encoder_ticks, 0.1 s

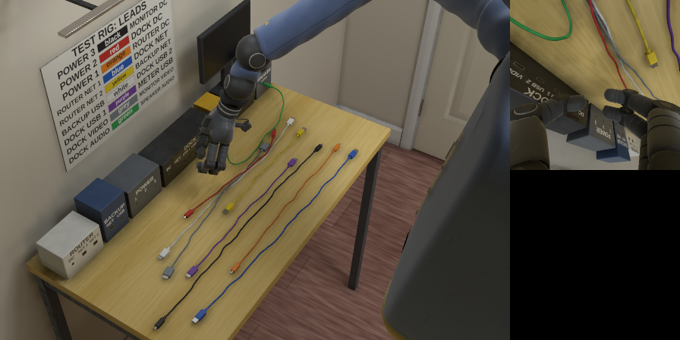R joints 82 45 -117 90 -33 -4 -5, 847 -259 86, 27 31 -91, -74 67 1, 26, tips 0 -25 159, 15 23 160, -15 23 160. Torso joints 922. Base. Camera -13 810 1370, 39 -61 -69, -84 -55 0
2981,2558,712,3068,1674,2007,1987,26,0,-25,159,15,23,160,-15,23,160,922,0,0,2048

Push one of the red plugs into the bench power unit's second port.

2993,2516,699,3052,1639,2041,1931,25,0,-24,159,15,23,160,-15,22,160,922,0,0,2048
